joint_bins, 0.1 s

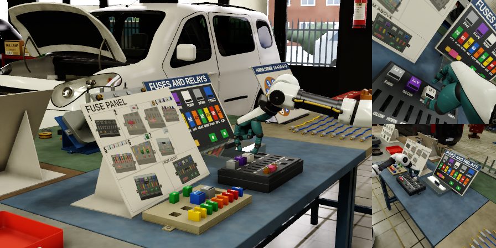R joints 30 43 66 27 -64 15, 526 -616 87, 1 -1 -100, 86 -51 2, 22, tips 15 22 124, 16 73 125, 6 44 66, -10 42 58, -22 41 53. Torso joints 398. Base. Camera 590 918 457, 8 -98 -19, -100 -8 1

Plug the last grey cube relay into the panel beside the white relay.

129 121 135 120 121 133 62 128 128 128 127 128 128 128 128 129 128 127 130 128 128 128 128 128 128 128
